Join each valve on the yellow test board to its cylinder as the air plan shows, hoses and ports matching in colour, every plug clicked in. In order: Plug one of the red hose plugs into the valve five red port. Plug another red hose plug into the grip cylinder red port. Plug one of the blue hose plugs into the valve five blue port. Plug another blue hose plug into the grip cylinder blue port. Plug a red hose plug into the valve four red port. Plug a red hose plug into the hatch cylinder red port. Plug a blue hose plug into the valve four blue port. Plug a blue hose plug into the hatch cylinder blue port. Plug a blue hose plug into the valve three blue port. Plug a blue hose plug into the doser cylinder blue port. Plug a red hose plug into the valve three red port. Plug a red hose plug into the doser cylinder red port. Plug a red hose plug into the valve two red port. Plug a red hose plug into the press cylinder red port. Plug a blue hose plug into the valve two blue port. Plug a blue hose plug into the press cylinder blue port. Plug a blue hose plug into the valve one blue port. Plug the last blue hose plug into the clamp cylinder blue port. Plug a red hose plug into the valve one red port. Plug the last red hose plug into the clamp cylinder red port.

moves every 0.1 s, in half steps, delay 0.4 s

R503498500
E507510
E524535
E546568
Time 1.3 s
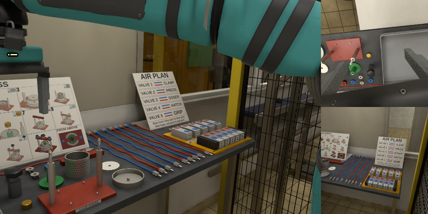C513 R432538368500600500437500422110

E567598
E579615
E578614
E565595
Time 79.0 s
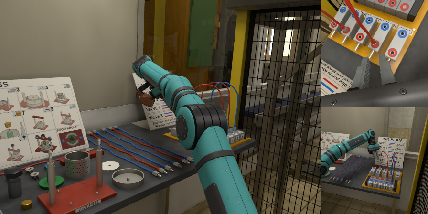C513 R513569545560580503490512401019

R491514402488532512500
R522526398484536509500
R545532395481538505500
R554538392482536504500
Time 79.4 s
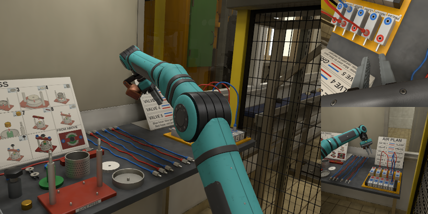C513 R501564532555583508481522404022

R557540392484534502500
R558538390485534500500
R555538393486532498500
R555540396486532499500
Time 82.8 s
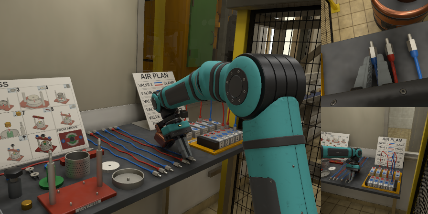C513 R530597475538583459428500431012

R549444536532500530500
R550442534533500529500
R550442534533500529500
R550444534533500529500
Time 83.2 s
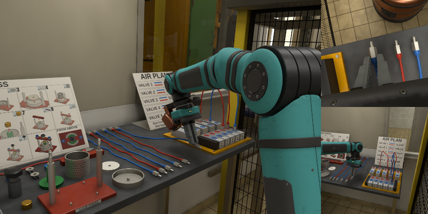C513 R536586480525593474428500431012

R550444534532500530500
R550444534530500529500
R550444534530500529500
R550448534532500530500
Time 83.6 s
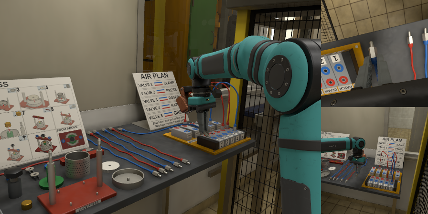C513 R546576487506600494428500431012

R553460537533500529500
R553472540533500529500
R552490544532502528500
R552504550530502529500
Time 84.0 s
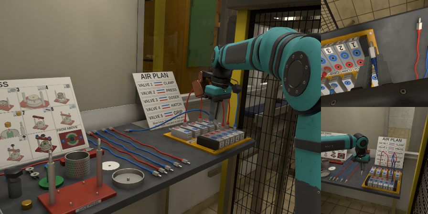C513 R555566494487598513428499431012

R552514553532500530500
R552518552532500530500
R553518551532500530500
R552518550532500530500
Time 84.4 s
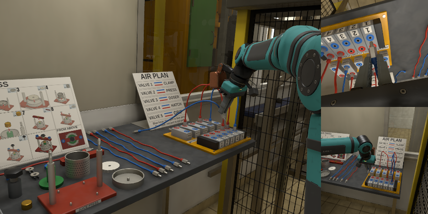C513 R565563503469590532428500431012

R552520553533502529500
R548526554532502528500
R535536556524502524500
R518546553517500517500
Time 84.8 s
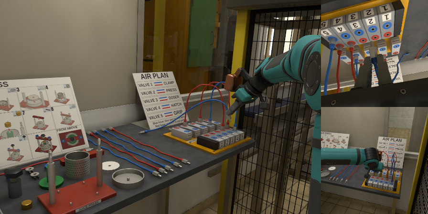C513 R574567513453574548428499431012

R504548545510500510500
R492540531
R493522516
R496506504
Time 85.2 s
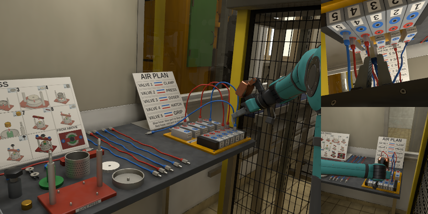C513 R581574524443557559428499431012

hold
hold
R501506499504500498500
R501514499507500498500
